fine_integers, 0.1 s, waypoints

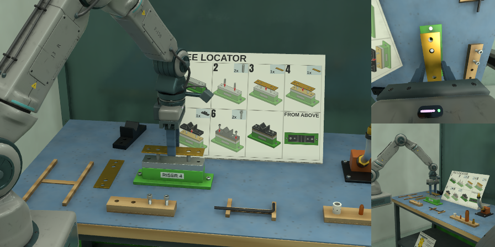R 488 -297 97, 0 0 -100, -100 8 0, 41. Base. Camera -792 -426 716, 92 7 -40, 7 -100 -1
48774,-29676,9740,21276,-23050,-3,4146,0,0,0

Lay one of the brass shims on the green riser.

48734,-29663,9138,21441,-22893,44,3146,9,0,4
